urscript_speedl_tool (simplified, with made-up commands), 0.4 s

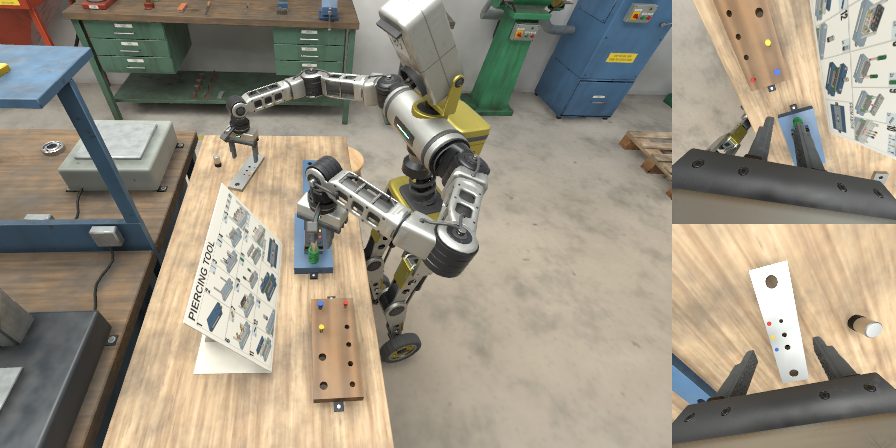R -304 841 1130, 0 100 0, -97 0 25, 78. L 1 676 581, 0 100 -1, -90 0 44, 29. Base. Camera 921, 4 73 69, 100 -5 0

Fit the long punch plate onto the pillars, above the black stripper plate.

right: speedl(in_tool([-0.005, 0.009, 0.007, 0.01, 0.00, 0.02]), a=5)
right: rq_move(75)
left: speedl(in_tool([0.000, 0.000, 0.000, 0.00, 0.00, 0.00]), a=5)
left: rq_move(189)
set_base([0.000, 0.000, 0.000])
